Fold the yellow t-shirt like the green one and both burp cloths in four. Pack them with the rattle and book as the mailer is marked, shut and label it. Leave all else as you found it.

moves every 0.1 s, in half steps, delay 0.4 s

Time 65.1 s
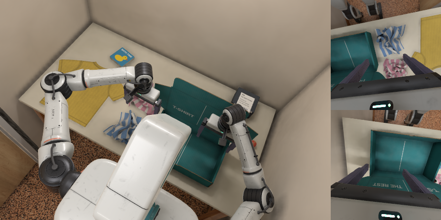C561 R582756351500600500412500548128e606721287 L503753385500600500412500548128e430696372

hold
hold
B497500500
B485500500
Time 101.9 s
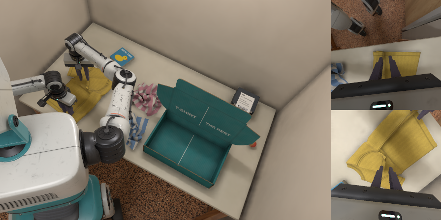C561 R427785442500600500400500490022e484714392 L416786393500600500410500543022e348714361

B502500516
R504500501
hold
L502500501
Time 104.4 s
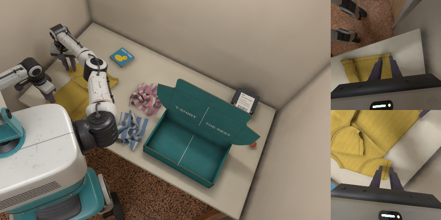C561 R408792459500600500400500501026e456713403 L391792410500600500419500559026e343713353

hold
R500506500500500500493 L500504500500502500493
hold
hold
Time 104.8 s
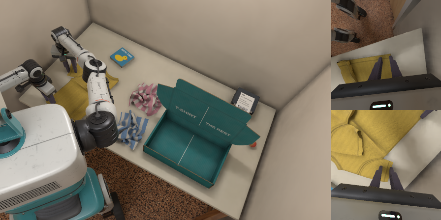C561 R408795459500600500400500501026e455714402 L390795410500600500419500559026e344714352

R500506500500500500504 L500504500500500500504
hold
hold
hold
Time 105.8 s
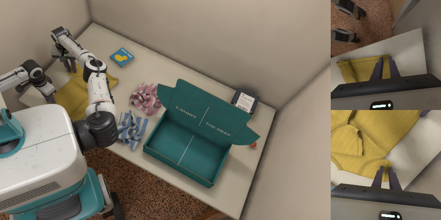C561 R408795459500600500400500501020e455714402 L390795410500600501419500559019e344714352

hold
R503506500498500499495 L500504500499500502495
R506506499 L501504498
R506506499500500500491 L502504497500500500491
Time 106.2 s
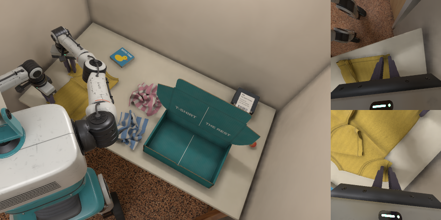C561 R408795459500600500400500501017e456714402 L390795410500600500419500559017e344714352

R508506499500500500492 L505506496
R510506500500500500495 L505506496500500500495
R510506500 L506504495
R510506500 L506504495
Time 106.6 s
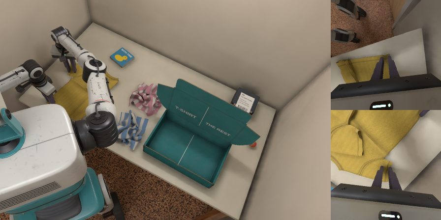C561 R408795459500600500400500501010e456714402 L391795410500600500419500559006e344714352

hold
hold
R504506498498500499490
hold
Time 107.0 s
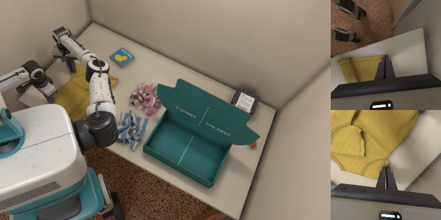C561 R410795459499600501400499501004e459714403 L392795410500600501419500559002e344715352

hold
R506494499498504499500 L502500491
R508480499498510499500 L502492487
R512462497500516500500 L501486486
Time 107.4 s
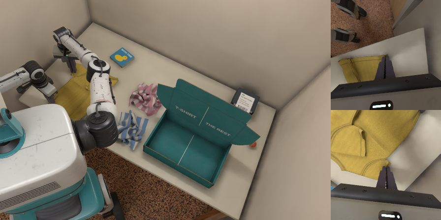C561 R410795459499600500400499501003e459714403 L392795409500600501419500559002e344715352

R516448492500520500500 L503482485500500503500e489484502
R523446485500524500500 L507484488502500504500e493486502
R529450481500528500500 L507488490502500504500
R530458480500530500500e554488505 L509492492502500504500
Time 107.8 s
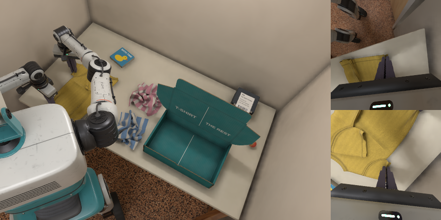C561 R411792459500600500400500506003e463714404 L392794408500600501419500559002e342714352

R531466478500530500500 L508494493504500505500
R532476477502530501500 L508494493505500506500
R532484477503530502500 L506496495504500505500
R532488477506530502500 L508496496504500505500
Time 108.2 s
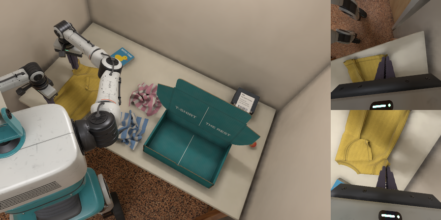C561 R417780455500600501403499525003e475711405 L393790405497600502419497559002e341712352

R533490475506530502500 L508498496504500505500
R533496475506530502500 L506500495504500505500
R532502477507530500500 L506500495505500506500
R532508477506530499500 L508500496504500508500
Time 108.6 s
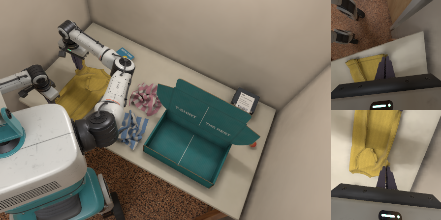C561 R424775450499600504412497547003e487712404 L395789404493600505420491559002e342711353

R532512477506530499500 L508500496504500508500
R529516477507530498500 L508502496505500506500
R528520479508532499500e527504487 L508504496505500506500
R527524480507532498500 L506504495505500506500
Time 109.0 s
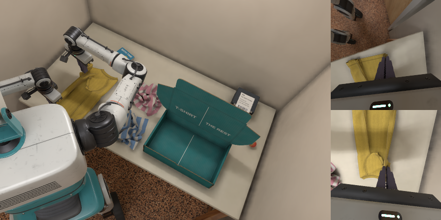C561 R431774445500599510425493565003e497714400 L397789403489599509420486558002e344711354

R526528482505530496500 L506504495505500506500
R525536483505530496500 L508506496504500505500
R522542484505530496500 L508506496504500505500
R517536487504524498500 L505506496504500505500
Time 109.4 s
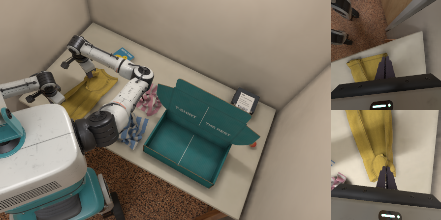C561 R438778440504599516442489581003e504715397 L398790402483598512421479558002e347711354

R510526490504516498500 L504506498502500504500
R505514496503508500500
L501500498
hold
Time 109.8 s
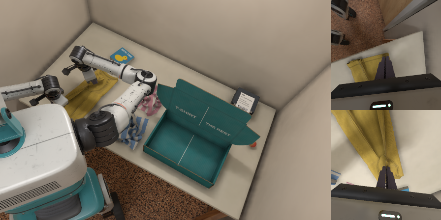C561 R443786436510598518462487591003e505719395 L400791401479597516422474557002e350712355

hold
hold
hold
hold
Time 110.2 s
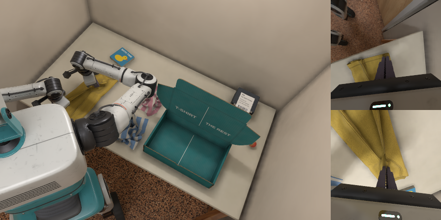C561 R444789435512598519466486593003e506720394 L401791400478596516422473557002e350712355

hold
R501504498 L509500494
R501506496500500500533 L517500487502500501530
L513500489
hold
R499502504 L498498503
R497502508 L494498505498500499500
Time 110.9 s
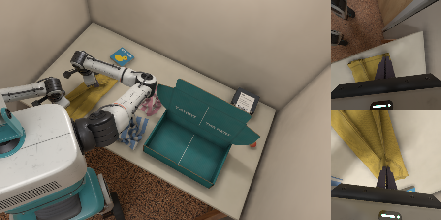C561 R444789435512598519466486593003e506720394 L402791399478596516422473557002e351712355

R496502509 L494498505495500494500
R497502510498502499500 L495500504491500488500
R500502507491502496500 L496500502489500484500
R499502502485502494500 L499500502487500483500
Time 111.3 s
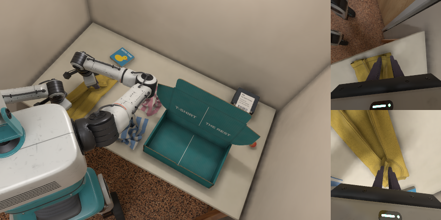C561 R444790435512598519466486593027e506720394 L403791399478596517422472557032e352712355

R498500499490502497500 L499500502491500488500
R500500500
hold
hold
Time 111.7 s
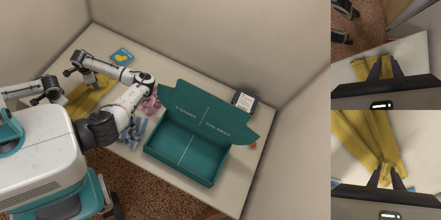C561 R444790437514598514467491594036e501721396 L401791400487599510420484558032e347713354

hold
R504504488494502498500 L510504493495500494500
R509506474490502497500 L522506484491500486500
R512504464492500497500 L528504479491500486500
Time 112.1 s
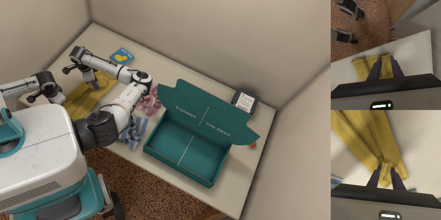C561 R443790437515598511468494594036e501720396 L402791400491599507420488559032e346713353

R515502456e523496492 L533502475493500490500
R517500450 L536500474
R517498450 L533496475e514496505
R514486458 L525486479
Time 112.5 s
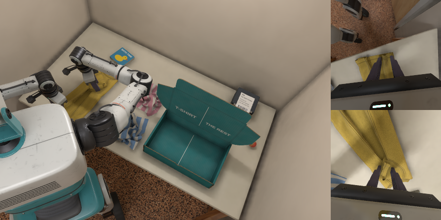C561 R445791432516598506468500595036e502721395 L405792397498600502419497559032e346715352

R511468468 L518470486
R507452480 L512454491
R504444491 L505446496
R501462496 L501466498
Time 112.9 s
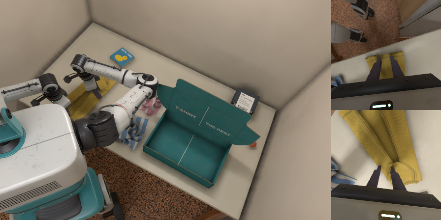C561 R448791423516598506468500595036e507720393 L412791392500600500419500559032e348716353

L500490500
R500500500 L500500500
hold
hold
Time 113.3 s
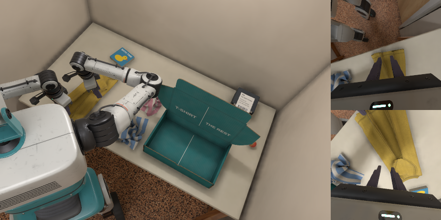C561 R450780419516598506468499595036e510717393 L414781390500600501419500559032e348711354

B492500500
B479500500
B465500500
B454500500
B446500500
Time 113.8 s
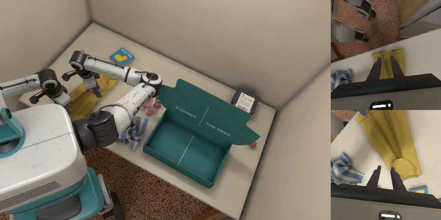C561 R450780419517598506468500595036e511717392 L414781390500600500419500559032e348711353

B442500500
B442500500
B446500500
B454500500
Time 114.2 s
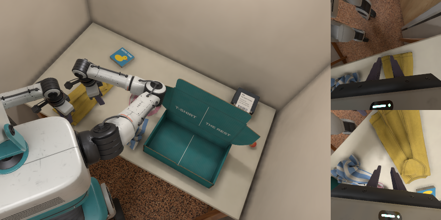C561 R456780403517598505468500595036e518717375 L421781375500600500419500559032e356711336

B465500500
B478500500
B491500500
hold
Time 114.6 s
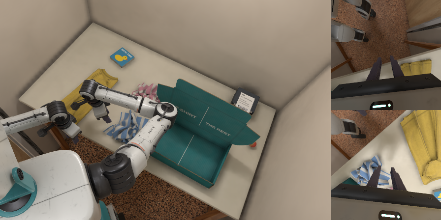C561 R467780380516598506468500595036e528717353 L431781352500600500419500559032e366711314

hold
hold
hold
hold
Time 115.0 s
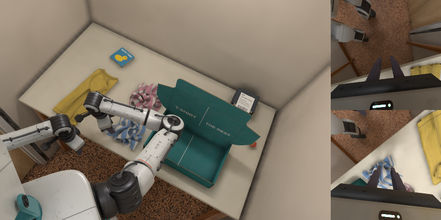C561 R470780372516598506468499595036e531717347 L435781344500600501419500559032e369711308

hold
R497494498499484502500 L478496496500508500500
R494488495496468502500 L456490495500514500500
R491484496496464502500 L449488495500516500500
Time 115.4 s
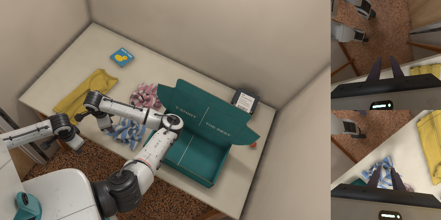C561 R470780373517598506468500595036e531717347 L434781344500600500419500559032e368711309

R491486496495464504500 L450490493500518500500
R492488494495464504500 L452490494500518500500
R489488492496462502496 L454490496500516500500
R486486492496462502500 L455492494499516502500
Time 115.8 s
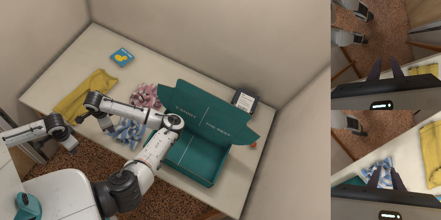C561 R469778372514599507451501587036e531716347 L427779343500600500425500566032e361710307

R486488492495464504500 L455492494499518502500
R486488492495464504500 L456492495500518500500
R486490492496464502500 L459492495500516500500
R486490489496464502500 L462492494499516502500
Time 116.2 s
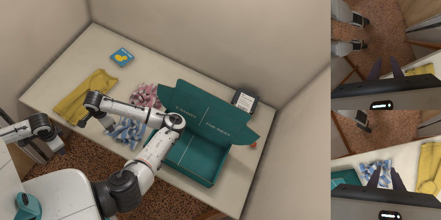C561 R466775370510599507428503569036e532714348 L416777342500600500434500575032e352709303

R486492489495464504500 L462492494499516502497
R484492491495464504500 L462492494500516500500
R484492491496464502497 L465494494500516500500
R484494488496464502500 L468494493500518500500e475484487
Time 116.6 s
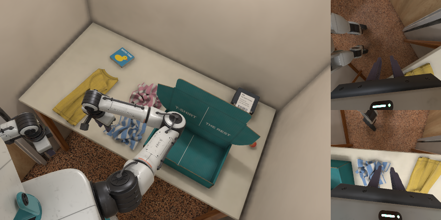C561 R464773369507600506413503549032e532713348 L408775341500600500444500583032e346707301

R484496488495464504500e496492505 L469494495499518502500
R484496488495464504500 L471494496499516502500
R484498488496464502500 L472496494500516500500
R482500487497464500500 L475496494500516500500
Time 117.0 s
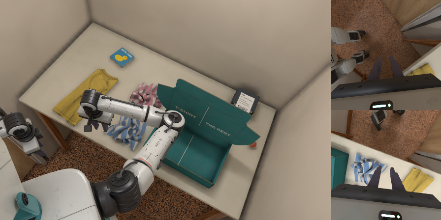C561 R460771366503600503402502519032e531713349 L399774340500600501456500590029e338705296

R481500489497464500500 L476496495500516500500
R482500487499464502500 L476496495500516500500
R482500487500464500500 L476496495500516500500
R478500486500462500500 L476496495500516500500
